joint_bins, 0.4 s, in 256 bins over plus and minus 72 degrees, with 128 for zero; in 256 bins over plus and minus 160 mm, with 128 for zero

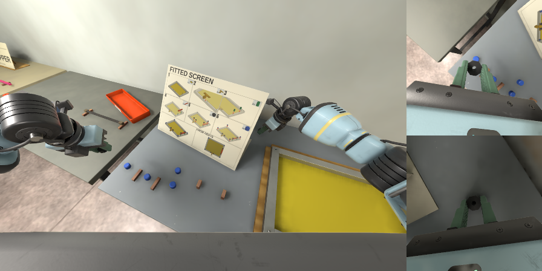R joints 86 40 -68 65 -101 66 -23, 651 -303 17, 27 25 -93, 68 -73 0, 26. L joints 90 73 -65 132 -111 90 67, 429 333 159, 37 7 -93, 17 -98 0, 26. Torso joints 455. Base. Head 0 48. Camera 163 0 519, 67 0 -74, 0 -100 0

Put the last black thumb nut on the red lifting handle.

130 129 128 130 128 130 129 0 128 125 128 129 128 130 128 0 128 128 128 128 128 128
